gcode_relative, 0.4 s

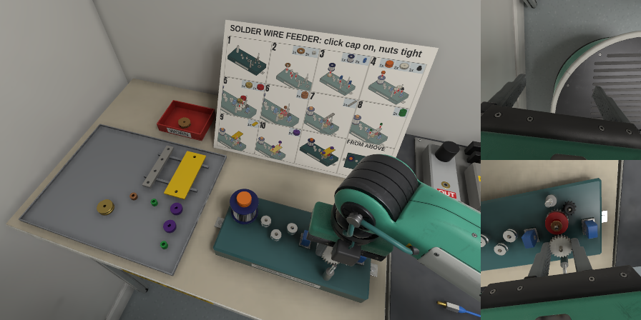R 457 -293 932, 0 0 -100, -10 -100 0, 34. L 185 246 433, 16 -1 -99, -20 -98 -2, 110. Camera 262 -185 1434, 58 16 -80, 22 -97 -3

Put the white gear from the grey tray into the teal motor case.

T1 G91 G1 X-0.5 Y-0.3 Z-10.1 A0.0 B0.0 C0.0 S0.0
